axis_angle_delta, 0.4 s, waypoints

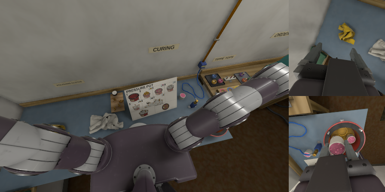R 176 -613 192, 1 -1 -100, -99 -10 -1, 48. L 230 561 378, 21 46 -86, 30 -87 -39, 94. Base. Camera 5 -13 882, 49 -10 -87, -20 -98 0

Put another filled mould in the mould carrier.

right position: -3.4 0.5 -3.4; rotation: -0.01 0.12 -0.99 5.1; gripper: 3.8
left position: 0.0 -0.1 0.0; rotation: -1.00 0.04 -0.06 0.1
base: 0.0 0.0 0.0
